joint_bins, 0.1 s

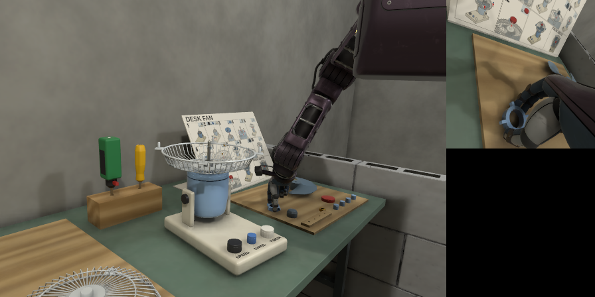R joints 51 63 -117 96 15 -62 147, 332 -404 22, 0 0 -100, 45 -89 0, 30, tips 13 16 104, 20 59 105, 5 59 105, -9 34 55, -18 33 49. Torso joints 787. Base. Camera 92 446 363, 43 -88 -20, -89 -45 4

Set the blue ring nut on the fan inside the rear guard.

129 130 128 131 127 127 128 43 128 131 126 128 126 127 128 126 127 128 128 128 128 128 127 128 128 128 128
